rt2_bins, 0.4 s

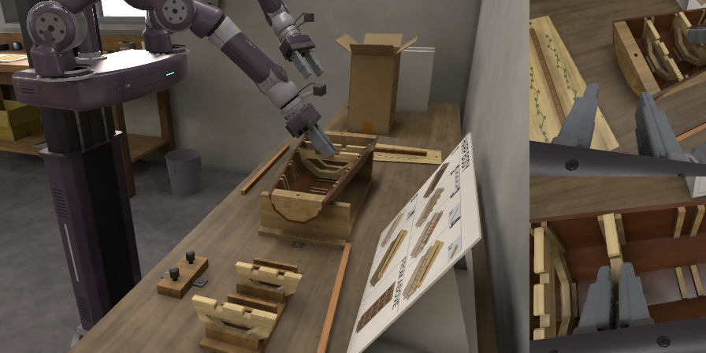R 602 87 129, 65 6 -76, 8 -100 0, 10. L 461 355 268, 65 -31 -69, -43 -90 0, 40. Base. Camera 920 -926 516, -40 82 -40, 90 43 -2

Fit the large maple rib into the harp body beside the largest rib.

0 128 128 124 128 128 128 254 128 128 128 128 128 128 146 128 128 128
